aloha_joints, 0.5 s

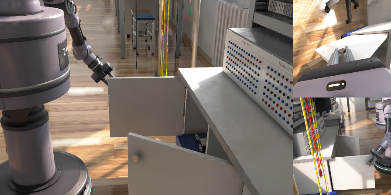R joints -73 113 36 126 -51 55, 342 465 446, 65 -5 -76, 76 -3 65, 26. Torso joints 60. Camera 324 -1034 1046, 10 91 -40, 99 -11 1
[-1.280, 1.965, 0.634, 2.206, -0.889, 0.962, 0.23, 0.060]

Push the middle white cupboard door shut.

[-1.284, 1.956, 0.648, 2.203, -0.890, 0.969, 0.51, 0.060]
